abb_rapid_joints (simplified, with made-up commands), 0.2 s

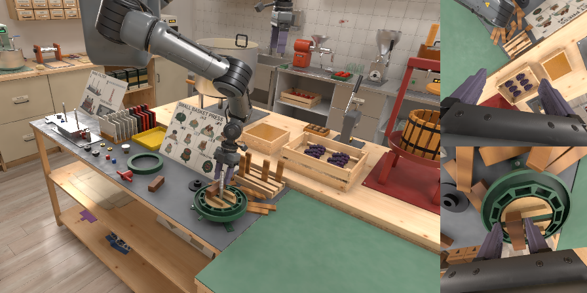R joints 68 8 -122 76 -64 -7 -64, 361 -107 132, -17 -17 -97, 72 -70 0, 42. L joints 128 -2 -122 69 -74 47 157, 546 8 637, 0 0 -100, 0 100 0, 94. Torso joints 747. Base. Camera 226 -1131 817, 10 88 -46, 99 -9 5
T_ROB_R: MoveAbsJ [68.4,8.2,-122.4,76.0,-63.9,-7.0,-64.2], v10, fine, tool0;
T_ROB_R: g_MoveTo 41.9;
T_ROB_L: MoveAbsJ [128.4,-2.3,-121.7,68.9,-74.4,47.3,156.8], v10, fine, tool0;
T_ROB_L: g_MoveTo 94.0;
Set_torso [747.4];
Set_base [0.0,0.0,0.0];

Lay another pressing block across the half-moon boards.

T_ROB_R: MoveAbsJ [69.7,7.8,-120.9,79.2,-64.8,-7.8,-62.4], v150, fine, tool0;
T_ROB_R: g_MoveTo 47.9;
Set_base [-0.1,-0.1,0.0];
